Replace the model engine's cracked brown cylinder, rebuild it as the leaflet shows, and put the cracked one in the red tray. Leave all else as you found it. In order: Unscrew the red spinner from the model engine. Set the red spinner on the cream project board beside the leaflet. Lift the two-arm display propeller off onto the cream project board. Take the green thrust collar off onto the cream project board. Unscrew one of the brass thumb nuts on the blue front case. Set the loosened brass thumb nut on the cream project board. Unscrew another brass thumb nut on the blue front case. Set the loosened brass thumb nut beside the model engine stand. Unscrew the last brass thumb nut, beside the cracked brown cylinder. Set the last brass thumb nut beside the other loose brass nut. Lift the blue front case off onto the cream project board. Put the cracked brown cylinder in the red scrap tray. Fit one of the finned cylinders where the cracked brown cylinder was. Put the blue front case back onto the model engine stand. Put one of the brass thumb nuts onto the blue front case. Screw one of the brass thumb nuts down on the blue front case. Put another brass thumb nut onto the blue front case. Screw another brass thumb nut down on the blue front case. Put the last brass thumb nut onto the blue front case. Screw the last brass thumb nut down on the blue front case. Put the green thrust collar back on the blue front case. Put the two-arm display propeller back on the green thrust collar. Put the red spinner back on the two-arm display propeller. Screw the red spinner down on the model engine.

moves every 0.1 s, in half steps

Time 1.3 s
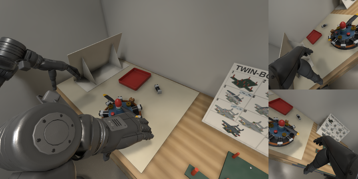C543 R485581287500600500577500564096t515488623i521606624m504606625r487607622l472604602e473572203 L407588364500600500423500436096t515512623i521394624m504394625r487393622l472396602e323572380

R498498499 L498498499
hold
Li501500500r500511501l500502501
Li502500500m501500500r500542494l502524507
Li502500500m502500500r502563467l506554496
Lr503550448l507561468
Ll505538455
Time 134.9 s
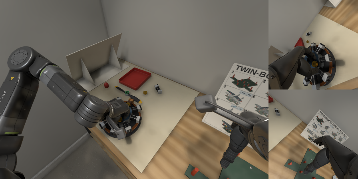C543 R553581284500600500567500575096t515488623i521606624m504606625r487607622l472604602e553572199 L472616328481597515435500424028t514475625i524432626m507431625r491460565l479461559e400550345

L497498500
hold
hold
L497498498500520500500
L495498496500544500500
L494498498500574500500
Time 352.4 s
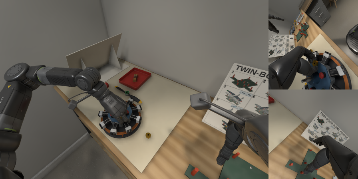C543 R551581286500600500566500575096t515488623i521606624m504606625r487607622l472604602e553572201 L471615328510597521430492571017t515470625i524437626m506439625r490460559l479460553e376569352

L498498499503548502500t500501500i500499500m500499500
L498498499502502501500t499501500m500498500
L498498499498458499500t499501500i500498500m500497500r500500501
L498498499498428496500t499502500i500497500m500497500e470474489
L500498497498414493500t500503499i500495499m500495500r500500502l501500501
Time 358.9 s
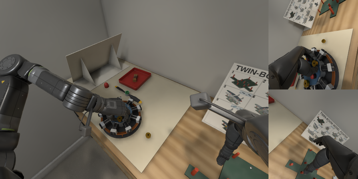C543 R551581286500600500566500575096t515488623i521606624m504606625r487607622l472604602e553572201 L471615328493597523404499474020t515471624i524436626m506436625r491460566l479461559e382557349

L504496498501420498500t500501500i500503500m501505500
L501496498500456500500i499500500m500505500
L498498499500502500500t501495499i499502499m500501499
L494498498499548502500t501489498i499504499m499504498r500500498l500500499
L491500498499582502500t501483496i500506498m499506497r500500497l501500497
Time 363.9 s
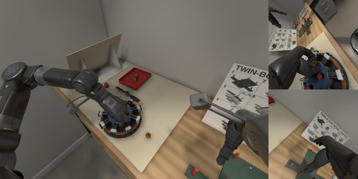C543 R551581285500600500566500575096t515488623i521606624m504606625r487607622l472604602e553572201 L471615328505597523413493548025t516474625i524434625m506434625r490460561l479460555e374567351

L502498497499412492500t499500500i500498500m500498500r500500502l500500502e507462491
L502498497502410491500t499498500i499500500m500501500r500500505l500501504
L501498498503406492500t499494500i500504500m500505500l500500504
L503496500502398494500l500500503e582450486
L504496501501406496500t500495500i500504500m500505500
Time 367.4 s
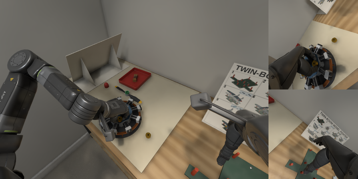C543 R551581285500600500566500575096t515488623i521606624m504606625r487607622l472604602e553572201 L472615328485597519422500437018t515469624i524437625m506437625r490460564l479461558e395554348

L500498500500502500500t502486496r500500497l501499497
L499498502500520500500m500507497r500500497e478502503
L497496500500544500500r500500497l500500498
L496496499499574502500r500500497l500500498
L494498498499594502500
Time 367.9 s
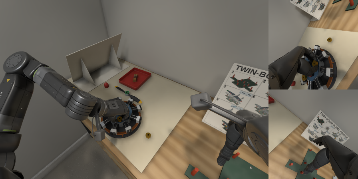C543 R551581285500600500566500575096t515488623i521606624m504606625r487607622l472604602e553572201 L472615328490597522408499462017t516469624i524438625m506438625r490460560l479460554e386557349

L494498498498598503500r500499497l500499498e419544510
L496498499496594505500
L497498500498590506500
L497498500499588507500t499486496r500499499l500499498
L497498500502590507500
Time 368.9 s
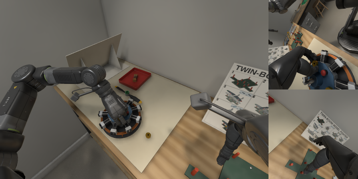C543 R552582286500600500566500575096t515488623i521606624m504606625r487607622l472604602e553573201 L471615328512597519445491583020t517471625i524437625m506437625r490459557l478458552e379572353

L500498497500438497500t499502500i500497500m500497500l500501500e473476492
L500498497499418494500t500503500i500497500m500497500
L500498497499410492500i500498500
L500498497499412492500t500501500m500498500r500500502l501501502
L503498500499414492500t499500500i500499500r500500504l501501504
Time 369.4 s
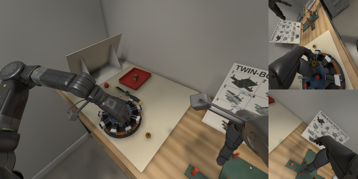C543 R551581285500600500566500575096t515488623i521606624m504606625r487607622l472604602e553572201 L471615328503597523408494538026t517474625i524433625m506434625r490459557l478459552e374565351

L504498498502410491500t498497500i500501500m501501500r500500508l501501507e532456492
L502498497502404494500t499494500i500504500m501504500
L504496498504398495500
L503496500502410497500t500497500i500504500m500505500
L503496500501430498500t500500499i500505500m500502500e574466484
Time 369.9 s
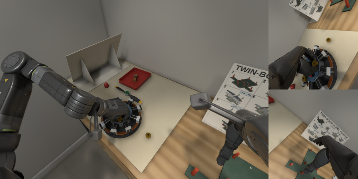C543 R551581285500600500566500575096t515488623i521606624m504606625r487607622l472604602e553572201 L472615328489597521412500453020t515471625i524437625m507436625r490459566l479461559e389555348

L500498500500474500500m499500500
L497498498500522500500t501493499i499500500m500502499
L493500499499564502500t501487497i499501499m500505498r500500498l500500498
L491498498499590502500t501486497i499502499m500506498r500500497e413540513
L493498499498598503500i499505499l501500497
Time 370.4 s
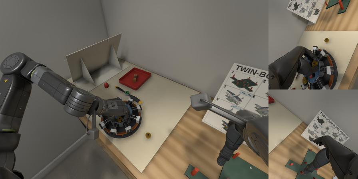C543 R551581285500600500566500575096t515488623i521606624m504606625r487607622l472604602e553572201 L471615328492597523403498475017t516469624i524438625m507437625r490459564l479461558e382557349

L496498502496596505500t499487496i499506498m499507497r500500497
L497500500498590506500t499486496i499507498m499508497r500500497l501499498
L497498500499588507500l500500498
L499498502499592507500r499500497l500500498e504544514
L498498503501594508500t499488496i499505498m500506498l500500498
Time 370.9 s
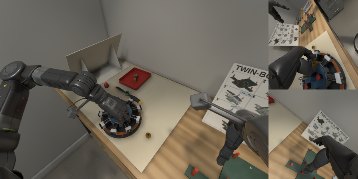C543 R551581285500600500566500575096t515488623i521606624m504606625r487607622l472604602e553572201 L471615328505597523415492552016t517469625i524438625m506438625r490459560l479460554e374567351

L497498500502584504500t499495498i500502499m500502499r500499500l500499500
L497498500502568504500t499500500i500499500m500499500r501500502l500500501
L500498500500524500500t499501500m500498500
L501498498498480499500t499501500i500498500m500498500
L500498497498440496500t499502500i500498500m500497500
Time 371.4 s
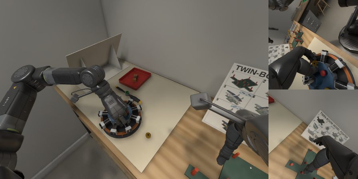C543 R551581286500600500566500575096t515488623i521606624m504606625r487607622l472604602e553572201 L471615328512597520443490581020t517471625i524437625m506436625r491460561l479460555e378572353

L500498497497420495500t499504500i500496500m500496500
L500498497498412493500m500497500e476466489
L501498498499412492500t500502500l501500501
L502496497500412490500t499500500i500499500r499500502l500500502
L502498497502410491500t499497500i500501500m501500500r499500505l500501505
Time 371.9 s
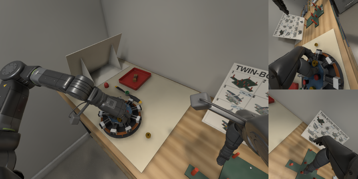C543 R551581285500600500566500575096t515488623i521606624m504606625r487607622l472604602e553572201 L471616328501597524402496518028t516475625i524432625m506432625r491460562l479460556e374565351

L504498498502406494500t499494500i500505500m501504500
L503498500501398496500t499494500
L503496500501408496500t500495500i500505500m500505500e586452484
L503496500501426498500t500500499i500501500m500505500
L501496498503470500500m500505500
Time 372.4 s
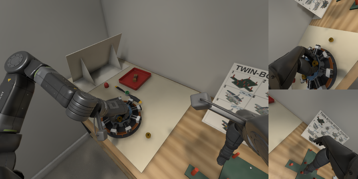C543 R551581286500600500566500575096t515488623i521606624m504606625r487607622l472604602e553572201 L472615328487597520417500445020t514472625i524437626m507437625r490460566l479461560e391555348

L498498499502516501500t502496499i499502500m499500500
L494498498499560502500t502489498i499504499m500502499r500500499l500500499
L491500498496588502500t502483496i499507498m500504497r500500497l501500497
L493500499498598503500t501482495i499508497m500506497e416546510
L496498499498596506500r500500497l501499497
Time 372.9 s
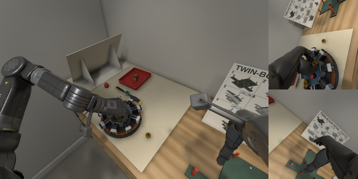C543 R551581286500600500566500575096t515488623i521606624m504606625r487607622l472604602e553572201 L471615328496597523400498490017t515469624i524437626m506437625r490460563l479461557e379562350

L496498499499590507500i499509497r500500497l501499497
L497498500499588507500t500485496
L497498500499588507500r500500497l500500498
L497498500501592508500l500500498
L496498499502586507500t500493498i499504499m500503499r500500499l500500499e528520509
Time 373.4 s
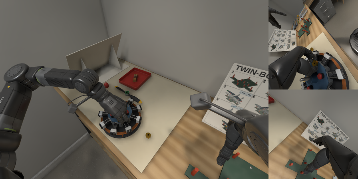C543 R551581286500600500566500575096t515488623i521606624m504606625r487607622l472604602e553572201 L471615328508597521423492563017t515470625i524438625m506438625r490460559l479460554e375570352

L497498498503572502500t500500499i500499500m500499500r500500502l500500501
L498498499503546502500t500501500r500500502
L498498499502522501500t500501500i500498500m500498500
Lt500501500i500498500m500497500
Lt500503500i500497500m500496500
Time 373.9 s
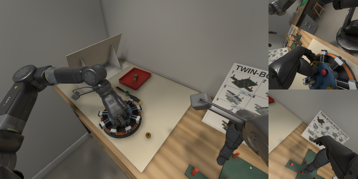C543 R551581286500600500566500575096t515488623i521606624m504606625r487607622l472604602e553572201 L471615328513597519450490586022t515472625i524435625m506436625r490460561l479460555e380572353

Lt500503500i500497500
Lr500500501l501500501
L498498499500494500500r500500502l500500502
L498498499500476500500m500499501r500500503l501501502
L500498500500454497500l500501502
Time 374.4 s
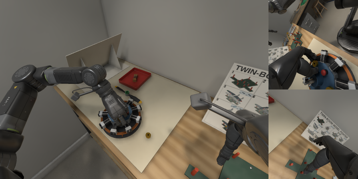C543 R551581286500600500566500575096t515488623i521606624m504606625r487607622l472604602e553572201 L471615328512597520444490583028t515475625i524432625m506433625r490460563l479461557e379572353

L501498498499432494500m500499500r500500502l500500502e471476492
L500498497498416493500i499500500r500500502l500500502
L501498496498412493500
L501498496499412492500t500499500
L502496497500412490500
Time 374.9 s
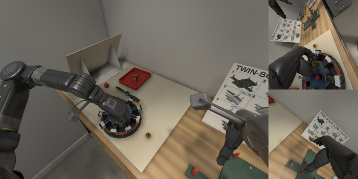C543 R551581285500600500566500575096t515488623i521606624m504606625r487607622l472604602e553572201 L471616328502597523404495528028t515475625i523432625m506432625r490460566l479461559e374565351

L501496498502410491500t500496500i500503500m500502500e536462493
L503498500502402494500t500494500i500505500m500505500
L506498499501400496500t500494500i500505500e588446485
L506498499502412497500t500494500i500505500m500505500
L503496500501438498500t500500499i500501500m500505500
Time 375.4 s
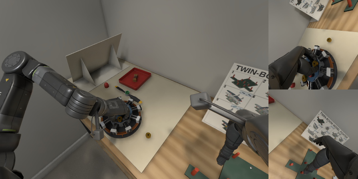C543 R551581286500600500566500575096t515488623i521606624m504606625r487607622l472604602e553572201 L472615328488597521413500451020t514472625i524437626m506437625r490460566l479461559e390554348

L498498499500484500500m500505500
L496498499500530500500t502492498i500503499m500501499
L494498498499570502500t502486497i500505498m500502498r500500499l500499499
L492498497498592503500r500500497l501500497e413542513
L493498499498598503500t500487497i499505499m500504498l501500497e418540507
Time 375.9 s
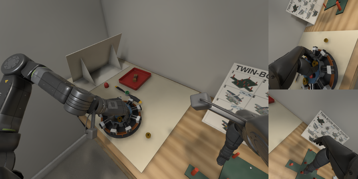C543 R551581285500600500566500575096t515488623i521606624m504606625r487607622l472604602e553572201 L472615328492597523405499470017t515470625i524438625m506438625r490460565l479461558e382559350

L496498499498594506500t500487497i499506499m500506498r500500497l501499497
L497498500499588507500t500486496i498508498r500500497l501500498
L497498500499588507500t500485495i498509497m500507497l500500498
L497498500502592507500t500483495r500500497l500500498e511548511
L497498500502594507500t500487497i499506498m500505498
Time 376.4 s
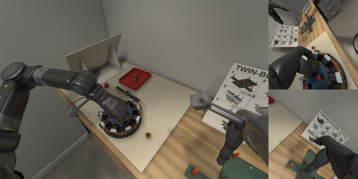C543 R551581285500600500566500575096t515488623i521606624m504606625r487607622l472604602e553572201 L471615328506597522417493555016t516470625i524438625m506438625r491460560l479461554e374568352

L497498500502582507500t500496499i500502500m500501500r500500501l501500500
L497498500502560504500t500501500i500499500m500499500l500500501
L498498499502516501500t499501500i500499500m500498500
L500500497500472500500t499502500i500498500m500498500l500500501
L500500497500434497500t499502500i500498500m500497500
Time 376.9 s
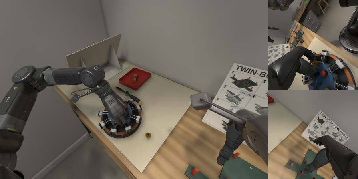C543 R551582286500600500566500575096t515488623i521606624m504606625r487607622l472604602e553572201 L471615328511597520438491578021t516472625i525436626m506436625r491460561l479460555e378573353

L500498497499412494500t499504499i499495500m500495500r500500501l501500501e471470492
L500496497499408492500m500496500r500500502l500500502
L501496498499410492500t500502499r499499503l500500503
L501500498499412492500r499499503l500500503
L502500497502410491500t500496500i500504500m500502500r500500503l500500503e538462494
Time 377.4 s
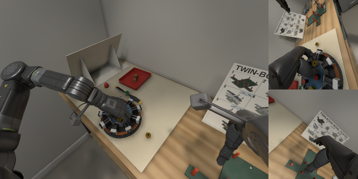C543 R551581285500600500566500575096t515488623i521606624m504606625r487607622l472604602e553572201 L471616328499597523401496514029t515476624i524431626m506432625r490459564l479461558e375566351

L504498498502404494500t500495500i500506499m500505500r500500502
L504496498504400495500i500506499
L503496500502412497500t500496500i500505500m500505500e589456484
L503496500501438498500t500501500m500505500
L500498500500484500500i500504500m500500501
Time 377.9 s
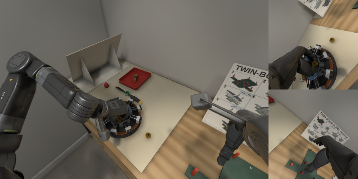C543 R552581285500600500566500575096t515488623i521606624m504606625r487607622l472604602e553572201 L472615328487597520418500443020t515472625i524438626m506437626r490460566l479461560e393555348

L496498499499530502500t501494499i500501499m500501499
L491498498499570502500t502488498i499502499m500503498r500500497l500500497
L491498498499594502500t501490498l501500497e412544512
L493498499498600503500t499491497i499504498m500504498r500500497e421542506
L496498502498594506500t498491497i499505498m500505498r500500497l501499498
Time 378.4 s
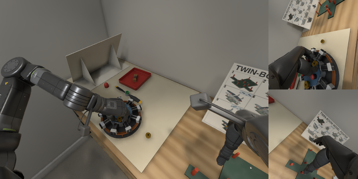C543 R551581285500600500566500575096t515488623i521606624m504606625r487607622l472604602e553572201 L471615328497597524400498496017t517470624i523438625m506437625r490460563l479461557e378563350

L496498502498588506500t498490497i499506498m500506498l500500498
L497498500498588506500t498488496i499507498r500500497l500500498
L496498502499590507500t498488497m499506498r500500497l500500498
L498498503502592507500t498490497i500505498m499505498e524520509
L499498502502582507500t499496499i500502499m500502499r500500501l501500500
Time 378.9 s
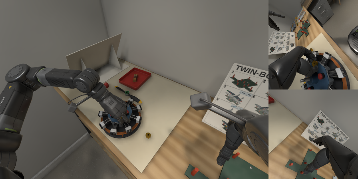C543 R551581285500600500566500575096t515488623i521606624m504606625r487607622l472604602e553572201 L471615328507597522421492561016t517470624i523439625m506438625r490460559l479460554e376570352

L499498502502562504500t500501500i500499500m501499500l500500501
L500498500500520500500t499501500i499499500m501498500
L500498500498476499500t499502500i499498500m500497500l500500501
L498498499498438496500t499502500i500498500m500497500
L500498497498418493500t499502500i500498500m500497500e469470488
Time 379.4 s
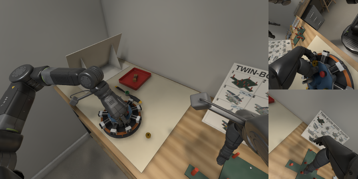C543 R551582286500600500566500575096t515488623i521606624m504606625r487607622l472604602e553572201 L471616328509597521429491570023t517473624i523435625m507435625r490460561l479460555e377571352

L500496497497412490500t500501500i500498500
L502496497499412492500
L502498497499412492500t499500500m500499500r500500502l500500501
L504498498501410493500t498499500m500501500r500500505l500501505
L503498500502404494500t498496500i500503500m500504500
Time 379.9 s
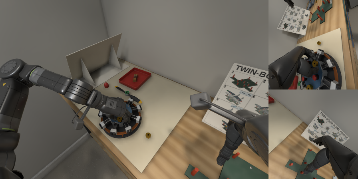C543 R551581286500600500566500575096t515488623i521606624m504606625r487607622l472604602e553572201 L471616328498597523400497501025t516473624i523434625m507433625r490460563l478461557e377562350

L503498500504400495500e583450489
L503498500502410497500t500496500m500504500
L503496500501428498500t500501500i500503500m500504500
L501496498500456500500t501501500m500504501
L500498497500482500500i500503500m499500500
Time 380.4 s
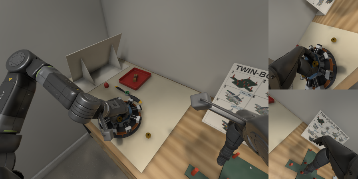C543 R552582285500600500566500575096t515488623i521606624m504606625r487607622l472604602e553572201 L472615328485597519421500439021t514474625i523438625m507438626r490460566l478461560e394554348

L498498499500496500500i500503501
Li500504500m500499499
Lt501495499i500500499m500503499
L497500498500508500500t501491498i500501499m500505499r500500498l501500498
L495500496500528500500t501491498i499502499r500500497
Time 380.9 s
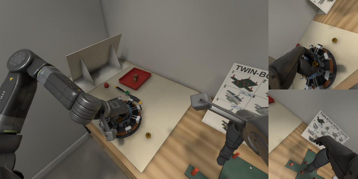C543 R551581285500600500566500575096t515488623i521606624m504606625r487607622l472604602e553572201 L472615328485597519421500438019t515472624i524439625m506439625r490460565l479461559e394554348

L494500498499554502500t501490498i499504499l501500497e443522511
L494500498499580502500t501490498m500505498r500500497l501500497
L494500498498594503500t500489497i499505498r500500497
L493500499496596505500t500488497i499506498m500506497r500500497l500500498e425540507
L494500501498592506500t500487496m500507497r500500497l500500498
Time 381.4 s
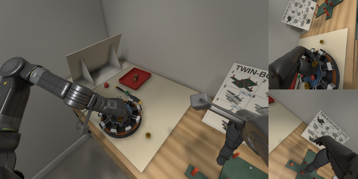C543 R551581285500600500566500575096t515488623i521606624m504606625r487607622l472604602e553572201 L472616328496597524400498492017t516471624i523439625m506439625r491460561l479461556e377562350

L494498501499588507500i499507498l500500498
L496498502499588507500t499487496r499499497l500499498
L496500502501594508500l500499498e516552515
L496500502502592507500t499492498i500504499m500504499r500500499l500500499
L496500502503578505500t500498500i500501500m500501500r501501501l500501501
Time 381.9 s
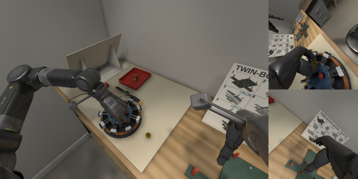C543 R551581285500600500566500575096t515488623i521606624m504606625r487607622l472604602e553572201 L471616328508597522424492565017t516471624i523439625m506439625r490459557l479460552e376572353

L497498500502548504500t500501500i500499500m500499500
L498500499500502503500t499501500i499498500m500498500
L498500499498458499500t499501500i500498500m500497500e484486495
L498498499498424496500t499502500i500498500m500497500
L500496497498410493500t500503500i500497500m500497500
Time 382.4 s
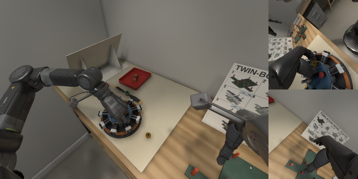C543 R551581286500600500566500575096t515488623i521606624m504606625r487607622l472604602e553572201 L471616328508597521425492565023t516474625i523435625m506436625r491460558l478461553e376571352

L501498496499410492500t500501500
L501498498499412492500e505466491
L501498498502412491500i500499500m500498500r500500502l501500502
L502498497503408492500t499494500i500504500m500504500r499499508l500500506
L504498498502402494500l500500506
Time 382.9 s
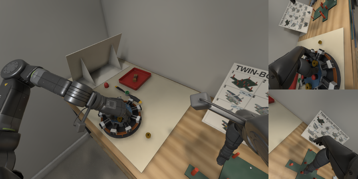C543 R551581286500600500566500575096t515488623i521606624m504606625r487607622l472604602e553572201 L471616328496597524400498493025t516474625i523434625m506434625r491460561l479461556e378563351

L506496499501402496500t499494500i500505500m500505500e591454488
L503496500501418498500t500499500i500501500m500501500
L500496500503450500500t502493498i500502499m500501499r500500499l501500499
L498498499500498500500t504487496i500504498m500503498r500500497l501500497
L497498498499544502500t504484495i499506498m500506497
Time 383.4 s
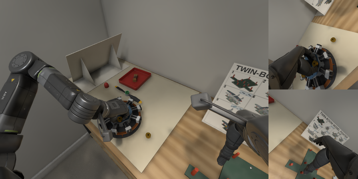C543 R552582285500600500566500575096t515488623i521606624m504606625r487607622l472604602e553572201 L472616328486597520417500444018t514471625i524438625m506438625r490460565l479461559e392556349

L494498498499580502500r500500497l501500497e423534511
L494498498498598503500i499507498r500500497
L497498498496596505500l501500497
L497498498496592505500t501487496r500500497
L497498498498588506500t501486496i499508498l500500498
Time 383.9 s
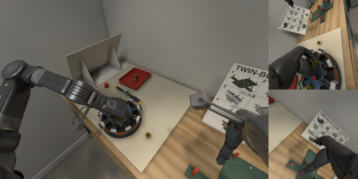C543 R551581286500600500566500575096t515488623i521606624m504606625r487607622l472604602e553572201 L471616328500597523401496516017t516470624i524437625m506438624r490460560l480461554e375566351

L497498498499588507500m500505499r500499497l500499498
L497498498503590510500t501488496i499507498m500504499e517520508
L497498498504590508500t500492498i499504499m500502500r500500499
L497498498503578505500t500498500i500501500m500500499r500501501l500501501
L496498499502552501500t499500500i500499500m500499500
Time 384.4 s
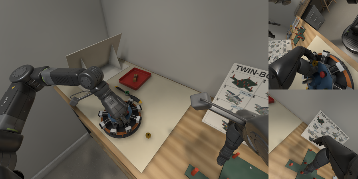C543 R551581286500600500566500575096t515488623i521606624m504606625r487607622l472604602e553572201 L472616328511597520439491578018t516471625i523437625m506439624r491460558l479460553e378572353

L497498498500506500500t500501500i500498500m500498500r500500501
L498498499498462499500i500498500m500497500e484484495
L500498497498430496500t500502500i500497500m500497500
L500498497498414493500t500502499m500497500
L500498497499410492500
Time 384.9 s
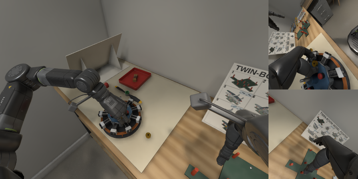C543 R551581285500600500566500575096t515488623i521606624m504606625r487607622l472604602e553572201 L471616328506597522417493555025t516474625i524433625m506435624r491460559l479461553e375569352

L501496498499412492500t500501500i500499500m500498501r500500502l500500502
L502496497502410491500r500500504l501501502e518462494
L504498498502410491500t499497500i500503500m500502501r499500506l500500506
L504498498502402494500t500495500i500505500m500505500
L503498500502402497500t500495500i500505500m500505500e590450487
